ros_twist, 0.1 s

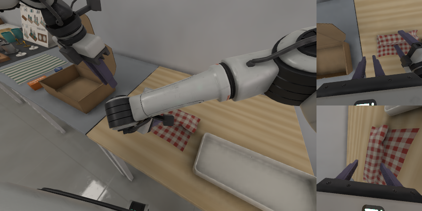R 473 66 63, 70 -23 -67, -64 20 -74, 87. L 453 259 180, 28 -8 -96, -30 -95 0, 26. Base. Camera 147 17 434, 67 14 -73, 21 -98 0

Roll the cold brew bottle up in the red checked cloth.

right_twist: {linear: {x: -0.016, y: 0.005, z: 0.027}, angular: {x: 0.35, y: 1.05, z: 0.00}}
right_gripper: {position: 0.098}
left_twist: {linear: {x: 0.000, y: 0.000, z: 0.000}, angular: {x: 0.00, y: 0.00, z: 0.00}}
left_gripper: {position: 0.026}
cmd_vel: {linear: {x: 0.000, y: 0.000}, angular: {z: 0.00}}
